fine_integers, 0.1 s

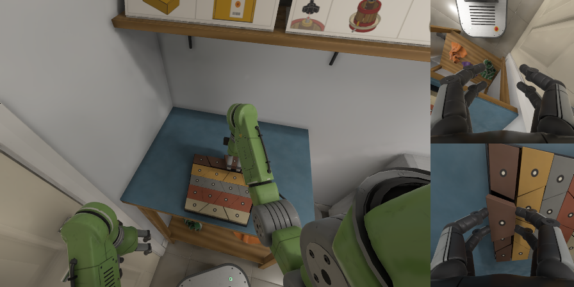R 494 -218 67, 0 0 -100, -88 48 0, 42, tips 19 -29 146, 18 29 146, -18 29 146, -18 -29 146. L 276 191 69, 0 0 -100, 0 100 0, 58, tips 19 37 146, 18 -37 147, -18 -36 146, -18 37 147. Base. Camera 105 -22 729, 59 -17 -79, -28 -96 0
49404,-21835,6699,-16040,26959,27,4155,1858,-2900,14588,1842,2855,14589,-1842,2873,14602,-1842,-2882,14583,27618,19070,6945,-13,-31381,59,5762,1858,3701,14643,1842,-3661,14662,-1842,-3649,14645,-1842,3668,14668,0,0,0

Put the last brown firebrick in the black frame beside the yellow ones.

49395,-22249,6728,-15777,27135,-127,2697,1855,-642,13795,1842,-499,13286,-1842,-584,13245,-1842,477,13280,27595,19104,6940,-14,-31378,58,5812,1858,3656,14632,1842,-3611,14668,-1842,-3680,14649,-1842,3702,14671,-2,2,1
